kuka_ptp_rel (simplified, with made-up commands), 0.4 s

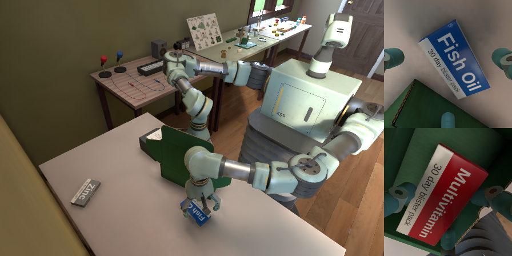R joints 101 47 -102 121 -116 100 25, 422 -213 120, 0 0 -100, -96 -29 0, 62, tips 0 -46 147, 30 18 146, -31 18 146. L joints 85 -5 -90 58 -126 109 25, 543 -77 60, -7 0 -100, 100 -4 -7, 104, tips 0 60 147, 52 -30 147, -52 -30 147. Torso joints 321. Base. Camera 883 187 763, -56 -53 -64, -71 71 4

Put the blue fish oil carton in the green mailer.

R: PTP_REL {A1 -2.93, A2 -0.01, A3 -0.91, A4 -0.03, A5 -2.29, A6 -2.21, A7 1.30}
R: GRIP(46.7)
L: PTP_REL {A1 -1.79, A2 0.18, A3 -0.31, A4 0.60, A5 -0.69, A6 -1.49, A7 1.19}
L: GRIP(82.6)
L: SET_thumb({thumb_x 0.0, thumb_y -11.8, thumb_z 0.0})
L: SET_index({index_x -10.3, index_y 6.2, index_z 0.0})
L: SET_middle({middle_x 11.2, middle_y 5.9, middle_z 0.1})
